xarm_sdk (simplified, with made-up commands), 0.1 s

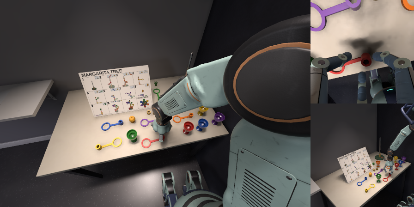R 313 155 58, 1 0 -100, -61 -79 -1, 50, tips 0 -33 147, 28 16 147, -29 17 148. Base. Camera 56 205 666, 62 -4 -79, -6 -100 0
arm.set_servo_cartesian([313.2, 154.6, 57.8, -179.6, -0.7, -37.8])
arm.set_gripper_position(301)
arm.move_thumb(0.0, -32.9, 146.8)
arm.move_index(28.5, 16.4, 146.6)
arm.move_middle(-29.3, 16.6, 148.2)
base.move(0.0, 0.0, 0.0)

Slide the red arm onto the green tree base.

arm.set_servo_cartesian([311.4, 156.8, 35.8, -179.5, -0.8, -38.0])
arm.set_gripper_position(300)
arm.move_thumb(0.0, -33.0, 146.8)
arm.move_index(28.5, 16.7, 146.9)
arm.move_middle(-29.3, 16.7, 148.0)
